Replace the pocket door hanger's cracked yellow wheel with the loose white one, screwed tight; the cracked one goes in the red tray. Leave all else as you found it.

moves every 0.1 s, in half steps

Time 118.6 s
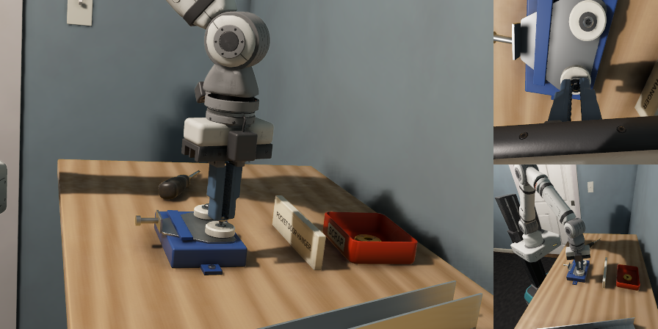C514 R499572467500600500585500553010e425459487

R500506500
R500506500
R500504500
hold
hold
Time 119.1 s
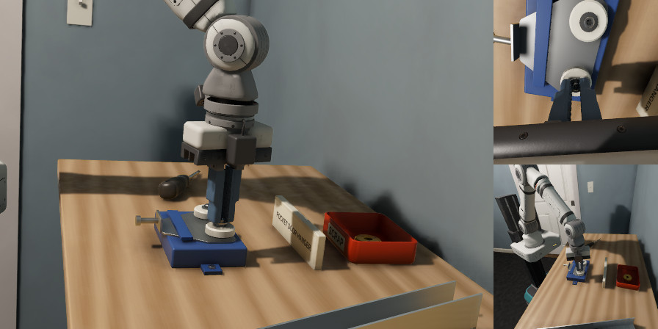C514 R499573467500600500585500553010e426460486

R500502500500516500500
R500502500500538500500
R500502500500574500500
R500502500500604500500
R500502500500622500500
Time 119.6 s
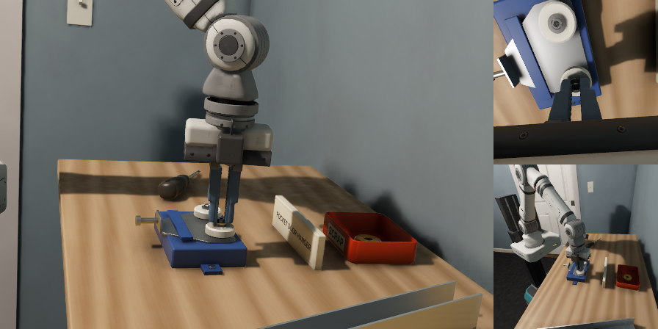C514 R499573467500600500600500500010e426460487

R500502500500626500500
R500502498500626500500
R500502498500626500500
R500502500500626500500
R500502500500626500500
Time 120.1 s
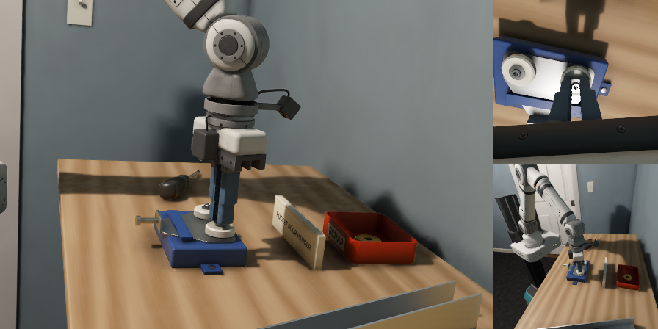C514 R499573467500600500547500412010e426460486

R498502500500626500500
R498502500500626500500
R498502500500626500500
R498502500502626500500
R498502500502624500500
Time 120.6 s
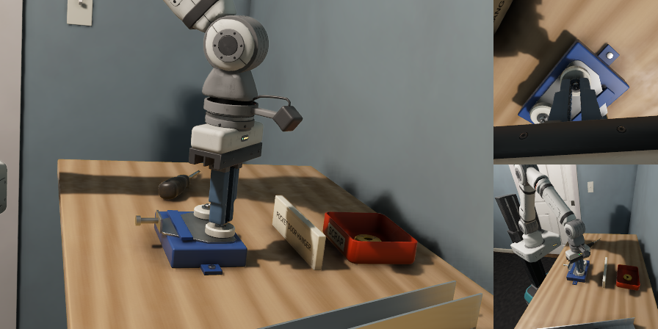C514 R499573466500600500443500418010e426460487

R498502500502624500500
R498502500500626500500
R500502500500626500500
R500502500502626500500
R500502500502626500500
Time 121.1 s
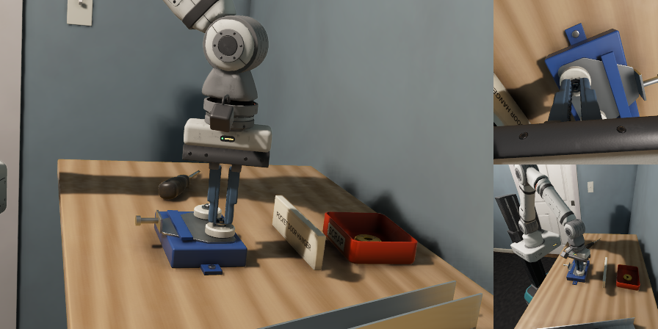C514 R499574466500600500401500512010e426460487

R500502500502626500500
R500502500500624500500
R500502500500624500500
R500502500500624500500
R500502500500626500500
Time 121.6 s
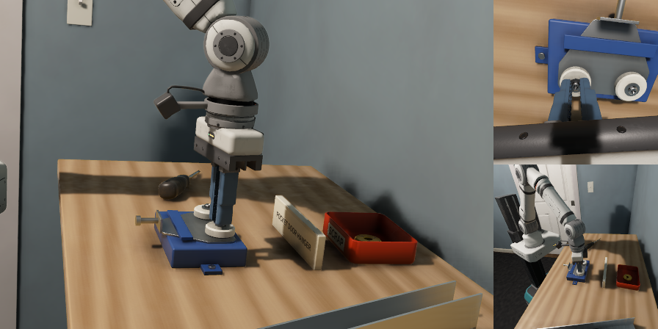C514 R499574466500600500463500593010e426460486

R500502500500618500500
R500502500500578500500
hold
hold
hold
R500500500500492498513
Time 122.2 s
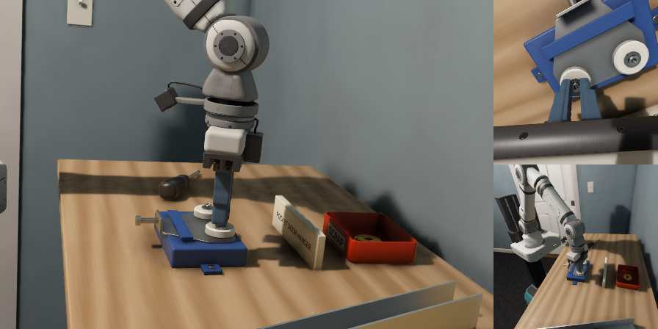C514 R499574467500600500508500600010e426460486

R500498500500478498500
R500498500500438500500
R500498500500398500500
R500500500500376500500
R500500500500372500500
